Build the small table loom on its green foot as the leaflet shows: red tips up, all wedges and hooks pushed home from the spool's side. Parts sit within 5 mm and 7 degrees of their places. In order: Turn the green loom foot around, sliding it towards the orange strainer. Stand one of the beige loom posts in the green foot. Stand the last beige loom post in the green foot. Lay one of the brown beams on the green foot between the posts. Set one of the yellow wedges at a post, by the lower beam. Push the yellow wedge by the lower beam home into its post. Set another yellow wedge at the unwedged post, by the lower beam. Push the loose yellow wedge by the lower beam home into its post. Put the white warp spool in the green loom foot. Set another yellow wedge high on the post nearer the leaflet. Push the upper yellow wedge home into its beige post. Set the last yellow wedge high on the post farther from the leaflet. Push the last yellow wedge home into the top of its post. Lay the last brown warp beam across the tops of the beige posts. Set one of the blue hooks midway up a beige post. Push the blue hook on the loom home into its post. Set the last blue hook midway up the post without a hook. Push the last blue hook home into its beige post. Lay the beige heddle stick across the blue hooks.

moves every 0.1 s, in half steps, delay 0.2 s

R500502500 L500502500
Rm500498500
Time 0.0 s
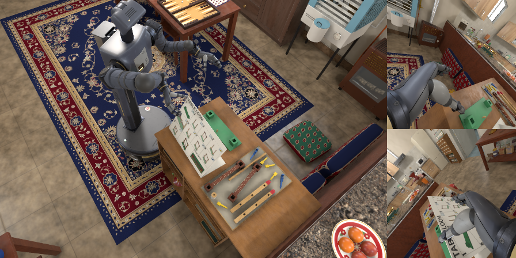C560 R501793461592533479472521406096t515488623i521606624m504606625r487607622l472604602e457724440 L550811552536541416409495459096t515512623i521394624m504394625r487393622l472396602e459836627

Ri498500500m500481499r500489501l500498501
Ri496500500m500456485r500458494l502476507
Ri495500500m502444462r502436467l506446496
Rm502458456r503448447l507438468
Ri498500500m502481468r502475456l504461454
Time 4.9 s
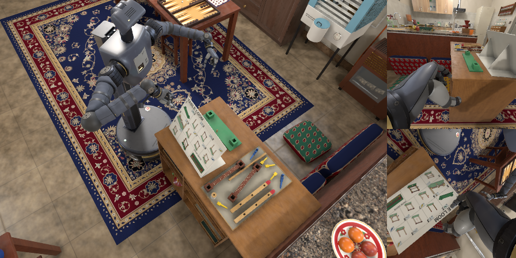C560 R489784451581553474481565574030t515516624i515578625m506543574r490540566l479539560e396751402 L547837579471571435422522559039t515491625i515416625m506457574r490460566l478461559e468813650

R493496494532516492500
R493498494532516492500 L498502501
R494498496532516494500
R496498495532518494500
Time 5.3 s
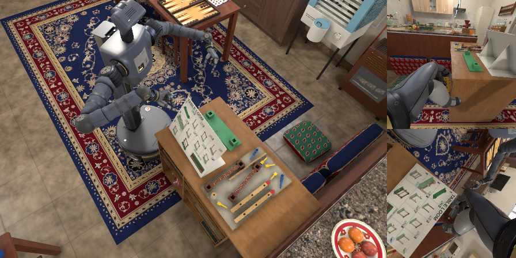C560 R488783450580555477494545589030t515516624i515578625m506543574r490540566l479539560e387756403 L547837579471571435422522559039t515491625i515416625m506457574r490460566l478461559e468813650

R498500495532518494500
R497500497534516493500
R497500497534516493500
R497500497532516492500
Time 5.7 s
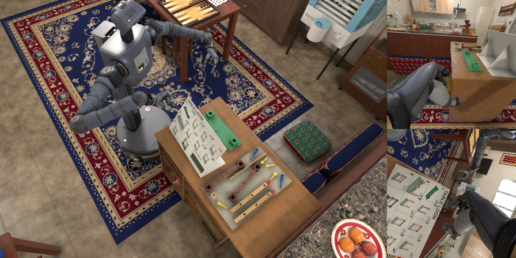C560 R487782449580557481508521597030t515516624i515578625m506543574r490540566l479539560e378761404 L547837579471571435422522559039t515491625i515416625m506457574r490460566l478461559e468813650

R499502498522512495500
R500502500510506498500
hold
hold
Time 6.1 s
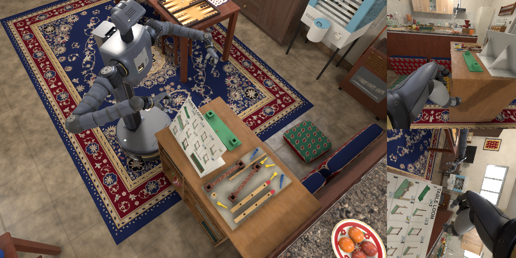C560 R486781449581557484519500598030t515516624i515578625m506543574r490540566l479539560e372764406 L547837579471571435422522559039t515491625i515416625m506457574r490460566l478461559e468813650

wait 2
R500504500
L500504500
R500504500
hold
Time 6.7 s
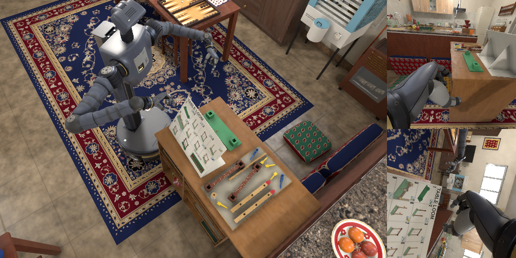C560 R486782449581557484519500598030t515516624i515578625m506543574r490540566l479539560e371764406 L547837579471571435422522559039t515491625i515416625m506457574r490460566l478461559e468813650

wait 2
B500500497
B500500489
B500500476
R497502499 L501502497 B500500464
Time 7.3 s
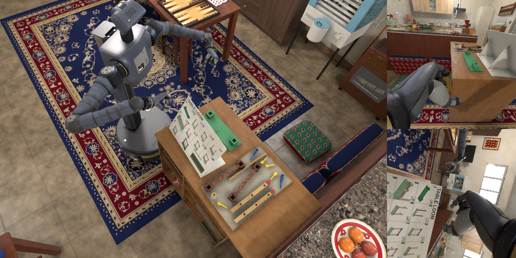C560 R486782449581557484519500598030t515516624i515578625m506543574r490540566l479539560e371764406 L547837578471571435422522559039t515491625i515416625m506457574r490460566l478461559e468813650

B500500455
B500500447
B500500439
L499502498 B500500432
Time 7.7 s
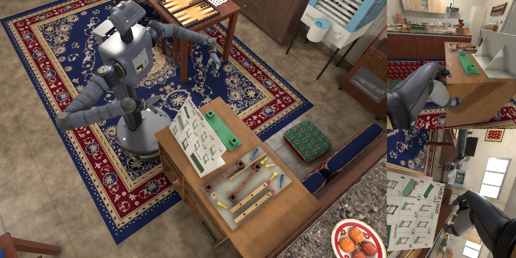C560 R476782442579557476529500596030t515516624i515578625m506543574r490540566l479539560e358764411 L550837564465571439428522566039t515491625i515416625m506457574r490460566l478461559e479813643

R497502499 B500500427
B500500425
B500500424
B500500424
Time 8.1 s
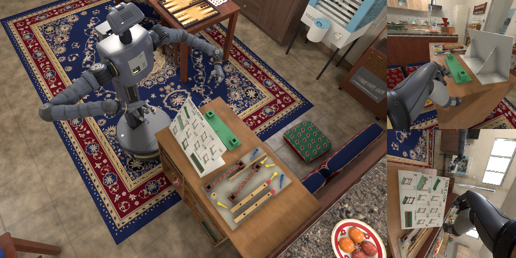C560 R454782430572557461548500588030t515516624i515578625m506543574r490540566l479539560e332764425 L551838535453571447443522580039t515491625i515416625m506457574r490460566l478461559e499813627

B500500426
B500500431
B500500437
B500500444
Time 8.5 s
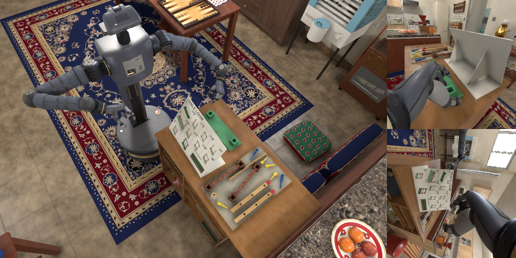C560 R427782423561557445567500574030t515516624i515578625m506543574r490540566l479539560e307764446 L546837502442571460463521591039t515491625i515416625m506457574r490460566l478461559e516813604

B500500452
L503502501 B500500462
R502502499 B500500473
L501502502 B500500484
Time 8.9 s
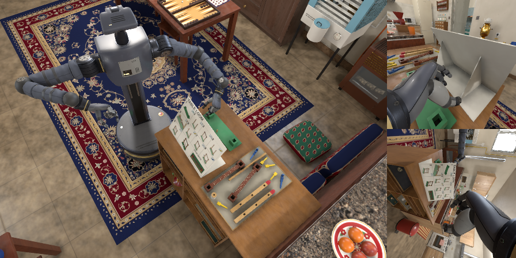C560 R406782422550557435579500561030t515516624i515578625m506543574r490540566l479539560e291764466 L537837479436571471480521596039t515491625i515416625m506457574r490460566l478461559e525813584

R504504500 L502502504
hold
hold
hold
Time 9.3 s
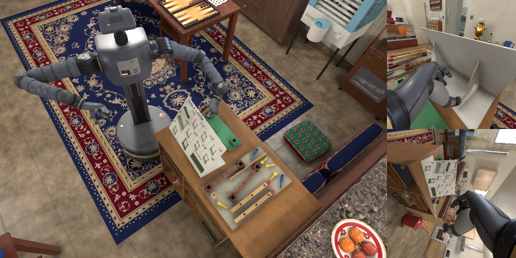C560 R399782422547557432582500557030t515516624i515578625m506543574r490540566l479539560e287764472 L533837472434571474485521597039t515491625i515416625m506457574r490460566l478461559e527813578

hold
L506488508499504498500
L514474518500508496500
L519466522502518490500
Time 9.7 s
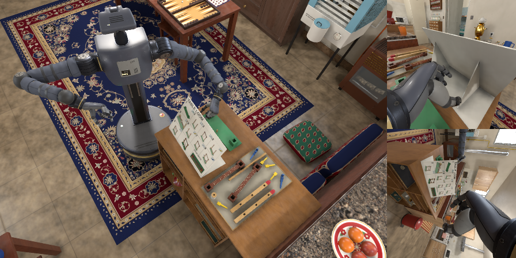C560 R400782422547557432582500557030t515516624i515578625m506543574r490540566l479539560e288764472 L533837473434571474486522597039t515491625i515416625m506457574r490460566l478461559e527813578

L520466524502530486500
L521472521501534487500
L521482521502534486500
L519492522502534484500
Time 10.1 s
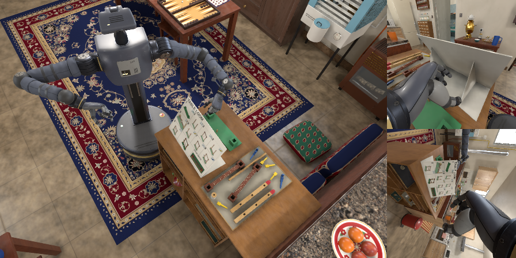C560 R400782422547557432582500557030t515516624i515578625m506543574r490540566l479539560e288764472 L538830478437576486504521598039t515491625i515416625m506457574r490460566l478461559e532807577

L517502523502534484500
L517512523502534484500
L516522521502534484500
L515530519502532484500
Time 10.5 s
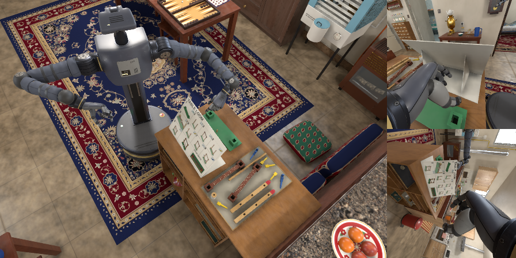C560 R400782422547557432582500557030t515516624i515578625m506543574r490540566l479539560e288764472 L542828484445583502531518593039t515491625i515416625m506457574r490460566l478461559e538801572

L514536518502532484500
L512540517502534484500
L511542515502534484500
L508542512502534484500
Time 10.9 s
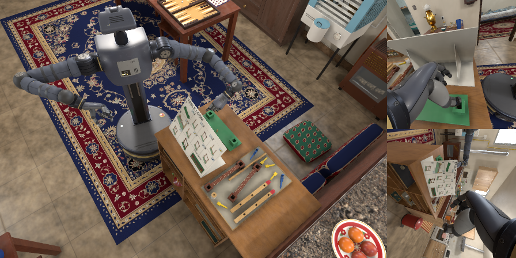C560 R400782422547557432582500557030t515516624i515578625m506543574r490540566l479539560e288764472 L546835489458589515556512582039t515491625i515416625m506457574r490460566l478461559e541798566

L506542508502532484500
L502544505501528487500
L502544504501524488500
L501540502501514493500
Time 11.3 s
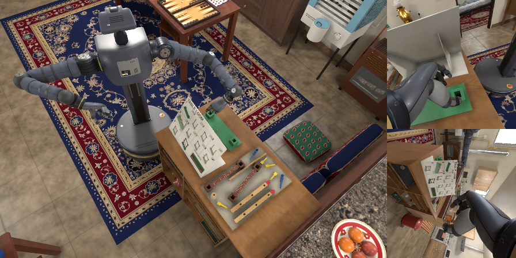C560 R400782422547557432582500557030t515516624i515578625m506543574r490540566l479539560e288764472 L548845491474593525575504566039t515491625i515416625m506457574r490460566l478461559e542800560

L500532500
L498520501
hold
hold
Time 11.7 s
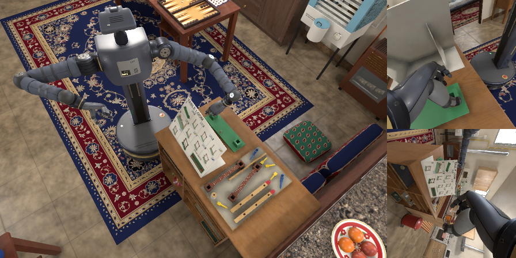C560 R400782422547557432582500557030t515516624i515578625m506543574r490540566l479539560e288764472 L548852492480594528581500559039t515491625i515416625m506457574r490460566l478461559e541803557

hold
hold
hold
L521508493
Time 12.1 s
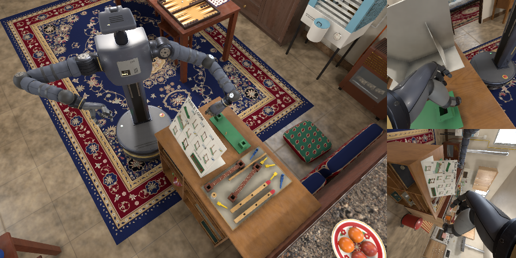C560 R400782422547557432582500557030t515516624i515578625m506543574r490540566l479539560e288764472 L548852492480594528581500559039t515491625i515416625m506457574r490460566l478461559e541803557

L541516488
L546518486
L544518487
L544518485499502498500
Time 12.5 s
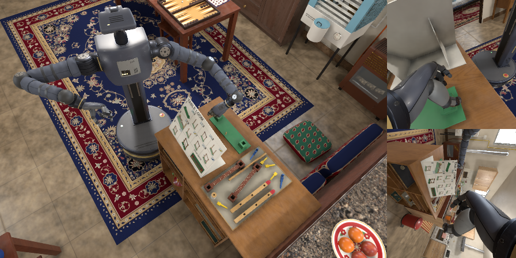C560 R400782422547557432582500557030t515516624i515578625m506543574r490540566l479539560e288764472 L554854490479594527581500559039t515491625i515416625m506457574r490460566l478461559e541804553

L540518486
L525526493
L508534499
L500530500
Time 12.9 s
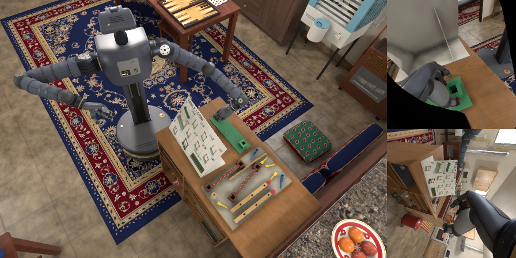C560 R400782422547557432582500557030t515516624i515578625m506543574r490540566l479539560e288764472 L563858487480594527581500559039t515491625i515416625m506457574r490460566l478461559e541805542

L500522500
hold
hold
hold
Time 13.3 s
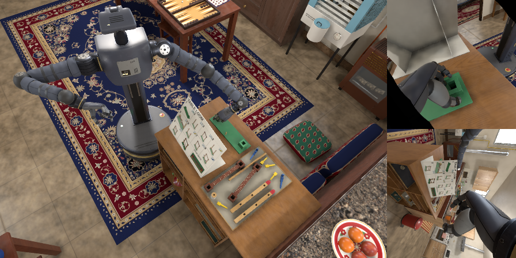C560 R400782422547557432582500557030t515516624i515578625m506543574r490540566l479539560e288764472 L563864487480594527581500559039t515491625i515416625m506457574r490460566l478461559e540806539

hold
Lt500494500i500505500
hold
Li500505500
Lt500496500i500505500
Lt500497500i500505500
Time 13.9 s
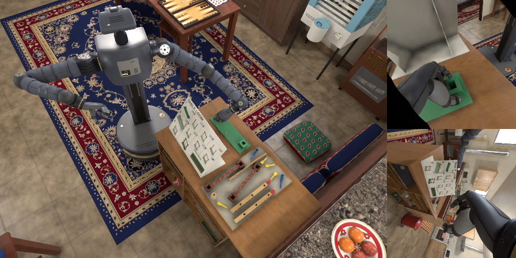C560 R400782422547557432582500557030t515516624i515578625m506543574r490540566l479539560e288764472 L563863487480594527581500558034t515487625i515419625m506457574r490460566l478461559e540806539

Lt500497500i500505500
Lt500501500i500505500
Li500505500
Li500505500
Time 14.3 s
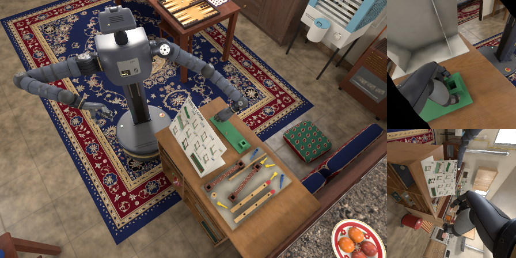C560 R400782422547557432582500557030t515516624i515578625m506543574r490540566l479539560e288764472 L563863487480594527581500558028t515484625i515425625m506457574r490460566l478461559e540806539

Lt501491499i501508499
Lt502474494i503523493m500500497r500500498l501500498
Lt504460487i506536485r500500497
L505502502t504457484i506540481m500500497l501500497
L511502506t504456484i507541481m500500497r500500497
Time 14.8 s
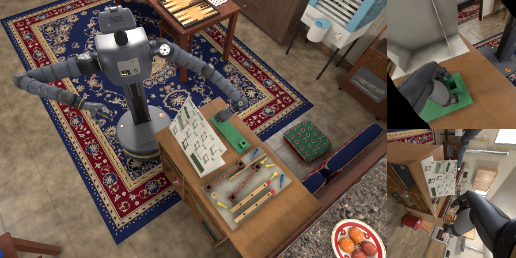C560 R400782422547557432582500557030t515516624i515578625m506543574r490540566l479539560e288764472 L563863487480594527581500558025t515483624i515429625m506457574r490460566l479461559e540806539

L516502510500498500500t505457484m500500497r500500497l501500498
L514502516500492500500i507542480m500500497l500500498
L505502511500484500500m500500497r500500497l500500498
L490502498500472500500
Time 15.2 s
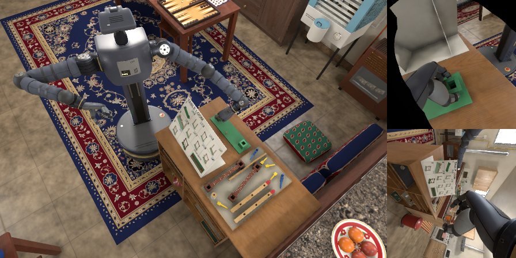C560 R400782422547557432582500557030t515516624i515578625m506543574r490540566l479539560e288764472 L565864489480594527581500559023t514480624i516428625m506457569r490460562l479461556e541806538

L481504487500464500500t509459484m500500497r500499497l500499498
L477504478501462502500e494502551
L477504473499462503500t513459484m500500497r500499498l500499498
L479504472498460501500
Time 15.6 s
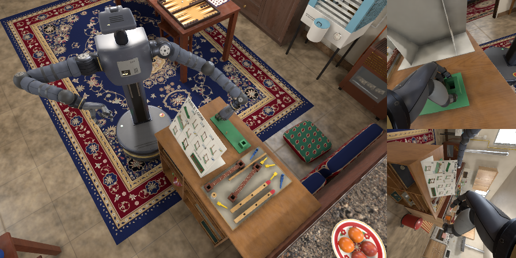C560 R400782422547557432582500557030t515516624i515578625m506543574r490540566l479539560e288764472 L564863489476594524569499573022t508480623i516428625m506456566r490460559l479460553e540807546

L483504472498460501500t516460485i506542481m500499498r500499499l500499499
L486504473496460502500
L487504471496460502500t518459485l500499499
L489504470498460501500t518459484m500499500r499499499
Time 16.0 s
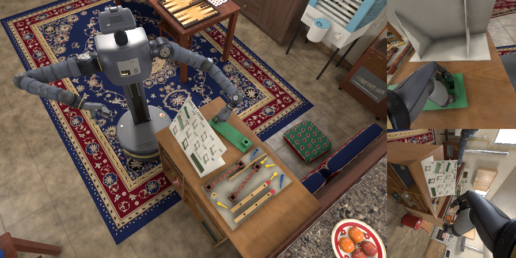C560 R400782422547557432582500557030t515516624i515578625m506543574r490540566l479539560e288764472 L559863482471594517546499589022t506479623i517428625m506456563r490459557l478459552e539808555

L492504468498460501500
L495504469498460501500
L497504469498460501500t518459484r500499499
L499504468498460501500
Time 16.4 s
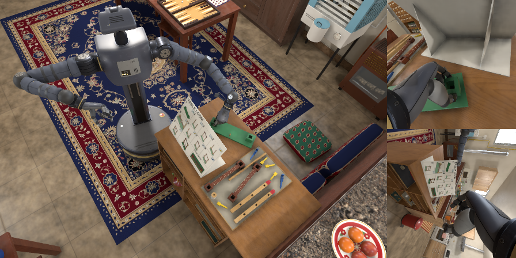C560 R400782422547557432582500557030t515516624i515578625m506543574r490540566l479539560e288764472 L556863476467594507519499598023t508479623i516428625m506455563r490458556l478458551e537809560

L501504469498460501500t519458483
L503504468498460501500
L506504469498460501500
L507504471500460500500
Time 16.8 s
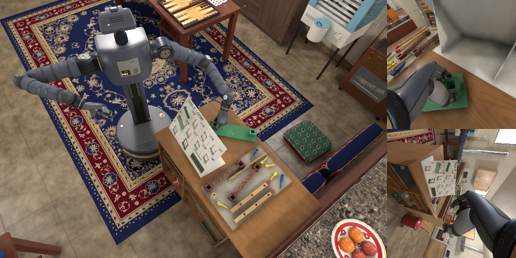C560 R400782422547557432582500557030t515516624i515578625m506543574r490540566l479539560e288764472 L556863468466594497491499600023t509480624i516428625m506455563r490457556l478458551e536810563

L509504472500460500500t517458483i506541481
L513502470499458498500
L514502472500458500500
L517504475500460500500
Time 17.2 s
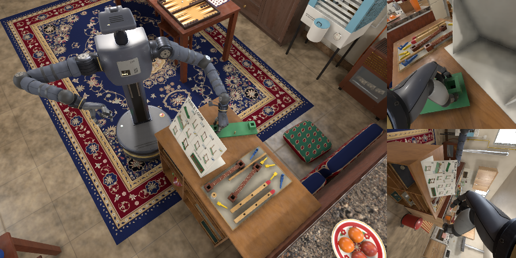C560 R400782422547557432582500557030t515516624i515578625m506543574r490540566l479539560e288764472 L557863461468594488464500593023t512480624i516428625m506455563r490457556l478458551e535811563

L518502477500460500500
L519502478500460500500
L521502478500458500500
L522502481500458500500
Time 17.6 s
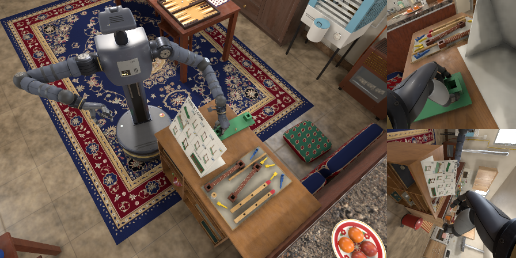C560 R400782422547557432582500557030t515516624i515578625m506543574r490540566l479539560e288764472 L561864455473594479439500579024t516481624i515429625m506455563r490457556l478458551e534814561

L523502483501460502500
L524502485501460502500
L524502485501460502500
L523502488501460502500
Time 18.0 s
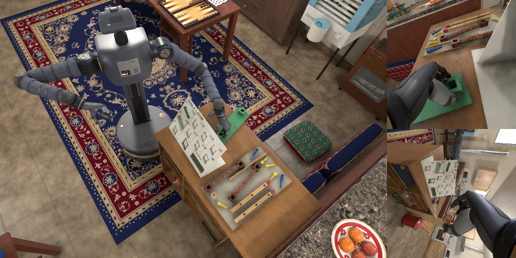C560 R400782422547557432582500557030t515516624i515578625m506543574r490540566l479539560e288764472 L566864450480594472419501559024t517481624i515429625m506455563r490457556l478458551e530820555

L522502490500460500500
L523502492500460500500t507457483i508540483
L524500494501460502500
L523500496501460502500
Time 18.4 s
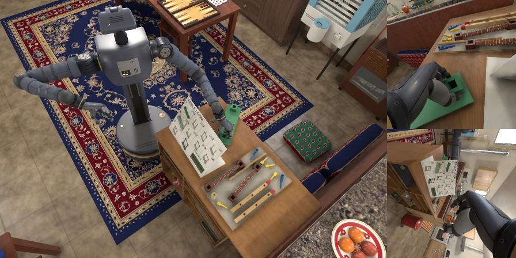C560 R400782422547557432582500557030t515516624i515578625m506543574r490540566l479539560e288764472 L571864447489594467406501533024t520481624i514429625m506455563r490457556l478458551e525826547

L523502498501460502500
L522502499501462502500
L521502502501462502500t506457483i508540482
L520502504500460500500e494498463
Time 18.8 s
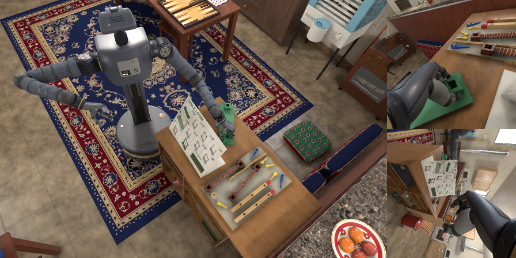C560 R400782422547557432582500557030t515516624i515578625m506543574r490540566l479539560e288764472 L577864446499594466400501505024t519481624i514429625m506455563r490457556l478458551e522829539

L519502507500460500500
L518502510501462502500
L516502510501462502500
L515502513500460500500
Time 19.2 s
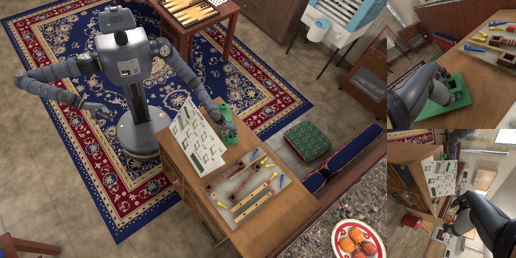C560 R400782422547557432582500557030t515516624i515578625m506543574r490540566l479539560e288764472 L582864447509594467403501477024t515481624i515429625m506455563r490457556l478458551e520829531

L511502515500460500500
L507502516500460500500
L505502515500460500500t514458483
L503502516500460500500
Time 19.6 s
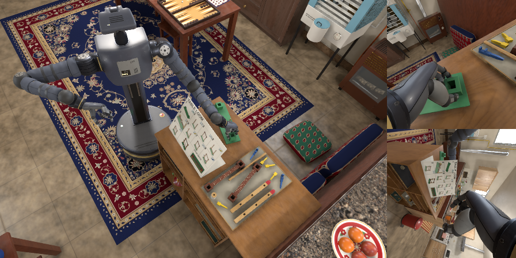C560 R400782422547557432582500557030t515516624i515578625m506543574r490540566l479539560e288764472 L585863450517594470413500451024t512480624i516428625m506455563r490457556l478458551e518829523

L501502513502468499500
hold
L500502500500494500500
hold
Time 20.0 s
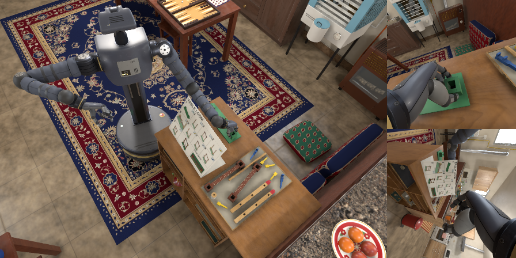C560 R400782422547557432582500557030t515516624i515578625m506543574r490540566l479539560e288764472 L586863453524594476428500430024t512480624i516428625m506455563r490457556l478458551e516827517

hold
hold
Lt511467490i504532489
Lt504488498i501512498
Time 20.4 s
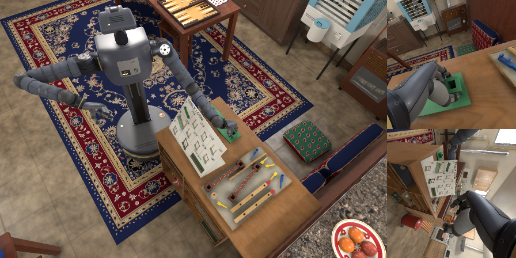C560 R400782422547557432582500557030t515516624i515578625m506543574r490540566l479539560e288764472 L587864453524594476430500429024t513480624i515428625m506455563r490457556l478458551e516827516

Lt500501500i501499500
Lt500502500i501498500
Lt500503500i500497500
Lt500504500i500497500
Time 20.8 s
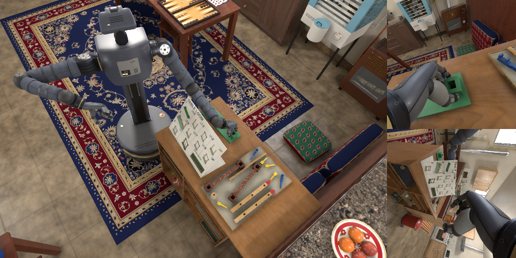C560 R400782422547557432582500557030t515516624i515578625m506543574r490540566l479539560e288764472 L586863453524594476430500429026t513482624i515427626m506455563r490457556l478458551e516827516

Lt501511500i500488500m500501505r500502504l501502504
Lt502508500i500490500m500502507r500501503l500501503
Lt502505500i500494500m500502507r500502507l501502506
Lt501500500m500500506r500501504l500501503
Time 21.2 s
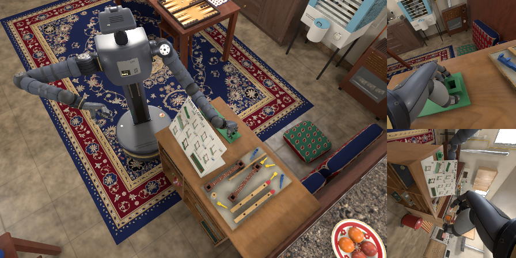C560 R400782422547557432582500557030t515516624i515578625m506543574r490540566l479539560e288764472 L586863453524594476430500428033t513487624i515421626m506455564r490458556l478459551e516827516

Lm500500505l500500502
Lr500500502l500500502
Lr500500502
Lr500500502
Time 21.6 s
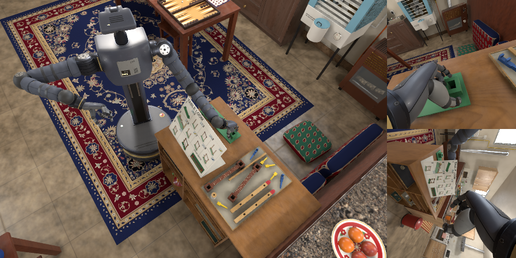C560 R400782422547557432582500557030t515516624i515578625m506543574r490540566l479539560e288764472 L586863453524594476430500428040t515491624i515415626m506457572r490460562l478461556e516827516

Lr500500502l501500502
L500500500t500496500i500504500r500500502
L501490502t500488500i500511500
L501474502i500511500
L500458500t500495500i500505500
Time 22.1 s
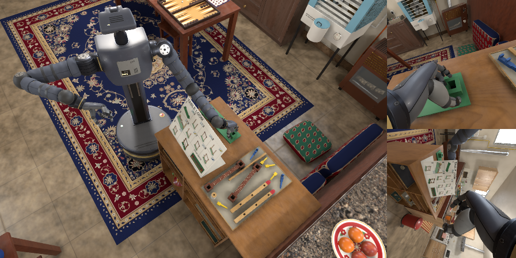C560 R400782422547557432582500557030t515516624i515578625m506543574r490540566l479539560e288764472 L586863453524594476430500428037t515489624i515417626m506457574r490460566l479461559e516827516

L501446502t502483497i502516497m500500498r500500498l500500498
L501448513500498500500t503466490i504532489m500500497r500500497e519490507
L507456525498496501500t504462486i505537485m500500497r500500497l501500497e521492517
L526454534496492502500t499511503i498488503m500500502r500500502l500500501
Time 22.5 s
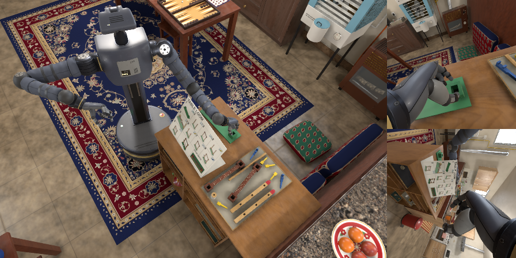C560 R400782422547557432582500557030t515516624i515578625m506543574r490540566l479539560e288764472 L586853454525594476430500428014t515474623i516433624m506457573r490460565l479461558e517826516

L550444537496490500500m500500502r500500502
L561436529496492500500t499520505m500500502
L565430523496492502500m500500501r500500501l500500501
L564428521496494502500
